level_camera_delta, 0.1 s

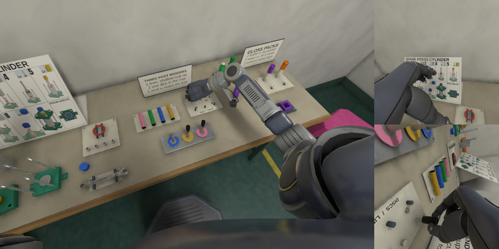R 22 581 500, -31 80 52, -86 0 -51, 4, tips 15 32 125, 16 58 126, 7 44 69, -10 40 61, -21 40 55. L -395 229 173, 13 86 50, 78 22 -59, 96, tips 15 12 123, 21 -106 124, 4 -106 125, -13 -107 122, -28 -104 102. Base. Head -14 59. Camera 636, 0 86 52, 100 0 0

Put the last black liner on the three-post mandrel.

R488473467500500500496t501509498i501491497m500500497r500500497l500500498 L500500500500500500500 B500500500 E501500
